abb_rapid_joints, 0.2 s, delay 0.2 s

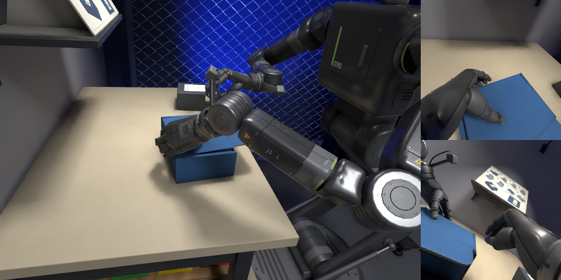R joints 34 52 -73 138 -45 -69 89, 428 -123 936, 78 17 -60, 60 6 80, 0, tips 15 39 125, 21 55 126, 4 55 126, -12 55 121, -27 57 109. L joints 47 32 -44 96 60 -59 59, 532 40 883, -16 -71 -68, -98 5 18, 92, tips 15 7 124, 22 -100 125, 4 -101 125, -12 -100 122, -28 -99 105. Torso joints 269. Base. Camera 601 644 1234, -20 -84 -50, -98 18 8
T_ROB_R: MoveAbsJ [34.2,52.0,-72.8,138.2,-45.2,-69.4,89.3], vmax, fine, tool0;
T_ROB_R: g_MoveTo 0.3;
T_ROB_R: Set_thumb [15.1,39.5,124.6];
T_ROB_R: Set_index [21.1,54.5,125.5];
T_ROB_R: Set_middle [3.7,54.9,125.5];
T_ROB_R: Set_ring [-12.3,55.1,121.5];
T_ROB_R: Set_little [-27.2,56.8,109.4];
T_ROB_L: MoveAbsJ [46.5,31.6,-44.2,96.5,60.3,-58.5,58.5], vmax, fine, tool0;
T_ROB_L: g_MoveTo 91.8;
T_ROB_L: Set_thumb [14.8,6.5,124.3];
T_ROB_L: Set_index [21.5,-99.9,125.1];
T_ROB_L: Set_middle [4.4,-100.7,125.5];
T_ROB_L: Set_ring [-12.2,-100.3,121.7];
T_ROB_L: Set_little [-27.8,-99.2,105.1];
Set_torso [269.3];
Set_base [0.0,0.0,0.0];

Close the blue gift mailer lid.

T_ROB_R: MoveAbsJ [33.6,32.2,-79.4,136.8,-50.4,-81.2,76.3], vmax, fine, tool0;
T_ROB_R: g_MoveTo 0.1;
T_ROB_R: Set_thumb [14.8,38.9,124.5];
T_ROB_R: Set_index [21.1,55.2,125.5];
T_ROB_R: Set_middle [3.7,55.3,125.7];
T_ROB_R: Set_ring [-12.2,55.5,121.4];
T_ROB_R: Set_little [-27.4,57.2,109.4];
T_ROB_L: MoveAbsJ [46.7,31.8,-44.2,96.7,60.7,-59.4,59.0], vmax, fine, tool0;
T_ROB_L: g_MoveTo 91.4;
T_ROB_L: Set_thumb [14.0,6.3,124.3];
T_ROB_L: Set_index [21.5,-99.9,125.2];
T_ROB_L: Set_ring [-12.2,-100.5,121.7];
T_ROB_L: Set_little [-28.1,-100.5,104.2];
Set_base [-0.1,0.0,0.0];
